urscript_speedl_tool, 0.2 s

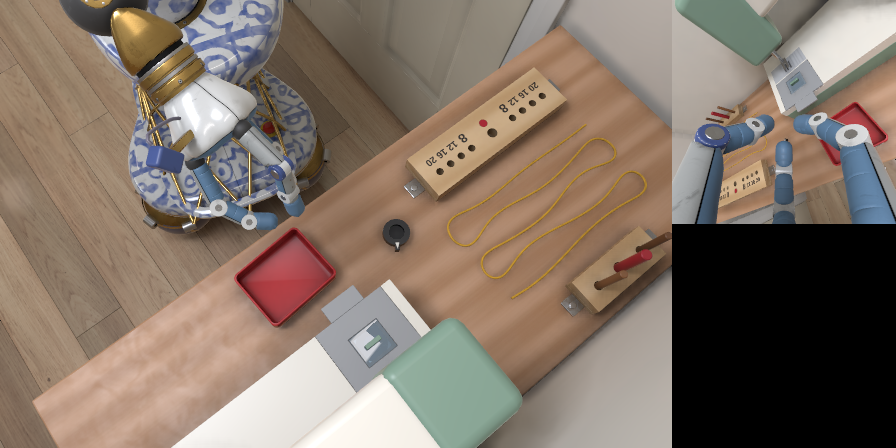R -55 539 198, 59 56 -58, -57 80 20, 23, tips 0 -20 147, 17 10 146, -17 10 146. Base. Camera 747, 0 95 31, 100 0 0

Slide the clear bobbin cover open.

speedl(in_tool([0.004, -0.002, 0.057, -0.27, 0.14, 0.61]), a=5)
rq_move(213)
set_thumb([0.000, 0.000, 0.000])
set_index([0.000, 0.000, 0.000])
set_middle([0.000, 0.000, 0.000])
set_base([0.000, 0.000, 0.00])
